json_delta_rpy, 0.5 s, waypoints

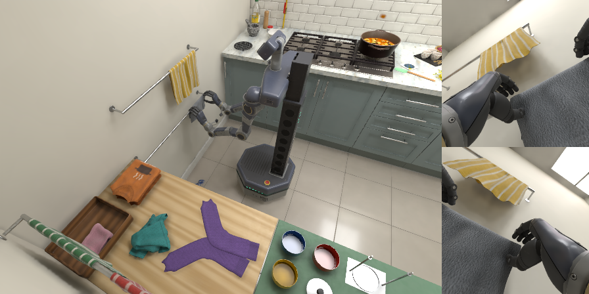R 628 -83 756, 98 19 3, -4 0 100, 41, tips 15 19 124, 21 75 125, 4 75 125, -13 76 122, -27 78 109. L 625 111 756, 99 -15 4, 4 0 -100, 41, tips 15 -19 125, 21 -75 125, 4 -75 125, -13 -76 122, -27 -78 109. Base. Camera -278 1235 1899, 34 -57 -75, -89 -46 -6

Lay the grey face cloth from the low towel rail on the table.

{"right": {"position": {"x": 17.1, "y": -0.1, "z": 0.4}, "rotation": {"roll": 0.0, "pitch": 0.1, "yaw": 0.0}, "grip": 0.42, "thumb": {"thumb_x": 0.1, "thumb_y": -0.1, "thumb_z": 0.0}, "middle": {"middle_x": 0.0, "middle_y": 0.1, "middle_z": 0.0}, "ring": {"ring_x": 0.0, "ring_y": -0.1, "ring_z": 0.0}, "little": {"little_x": 0.0, "little_y": -0.4, "little_z": 0.0}}, "left": {"position": {"x": 16.4, "y": 0.5, "z": 1.1}, "rotation": {"roll": 0.0, "pitch": 0.1, "yaw": 0.0}, "thumb": {"thumb_x": 0.1, "thumb_y": 0.1, "thumb_z": -0.7}, "index": {"index_x": 0.0, "index_y": -0.1, "index_z": 0.0}, "middle": {"middle_x": 0.0, "middle_y": -0.1, "middle_z": 0.0}, "ring": {"ring_x": 0.0, "ring_y": -0.1, "ring_z": 0.0}, "little": {"little_x": -0.1, "little_y": 0.0, "little_z": 0.0}}, "base": {"forward": 0.1, "left": 0.1, "turn_left": 0.0}}
